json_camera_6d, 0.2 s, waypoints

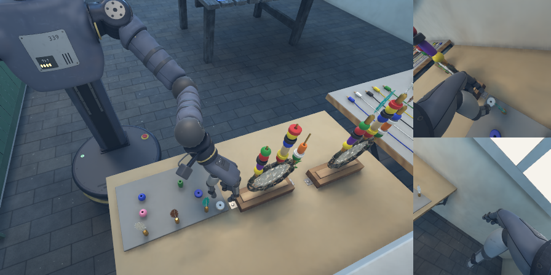R -519 71 354, -2 63 77, 41 71 -57, 96, tips 15 -12 123, 21 106 124, 4 106 125, -13 107 122, -28 104 102. L 44 168 609, -7 78 63, -97 -19 14, 18, tips 15 -24 124, 15 -70 126, 6 -43 74, -10 -40 66, -21 -39 60. Base. Camera 1362, 2 -63 -77
{"right": {"position": [-0.519, 0.071, 0.354], "rotation": [0.911, -0.310, 0.273, 0.412, 0.708, -0.573], "gripper": 0.096, "thumb": [0.015, -0.012, 0.123], "index": [0.021, 0.106, 0.124], "middle": [0.004, 0.106, 0.125], "ring": [-0.013, 0.107, 0.122], "little": [-0.028, 0.104, 0.102]}, "left": {"position": [0.044, 0.168, 0.609], "rotation": [-0.227, 0.600, -0.768, -0.972, -0.193, 0.136], "gripper": 0.018, "thumb": [0.015, -0.024, 0.124], "index": [0.015, -0.070, 0.126], "middle": [0.006, -0.043, 0.074], "ring": [-0.010, -0.040, 0.066], "little": [-0.021, -0.039, 0.060]}, "base": [0.000, 0.000, 0.000]}

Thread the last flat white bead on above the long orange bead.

{"right": {"position": [-0.519, 0.071, 0.354], "rotation": [0.911, -0.310, 0.273, 0.413, 0.708, -0.574], "gripper": 0.096, "thumb": [0.015, -0.012, 0.123], "index": [0.021, 0.106, 0.124], "middle": [0.004, 0.106, 0.125], "ring": [-0.013, 0.107, 0.122], "little": [-0.028, 0.104, 0.102]}, "left": {"position": [0.044, 0.181, 0.624], "rotation": [-0.227, 0.600, -0.768, -0.972, -0.193, 0.136], "gripper": 0.017, "thumb": [0.015, -0.024, 0.124], "index": [0.015, -0.070, 0.126], "middle": [0.006, -0.043, 0.074], "ring": [-0.010, -0.040, 0.066], "little": [-0.021, -0.039, 0.060]}, "base": [0.000, 0.000, 0.001]}
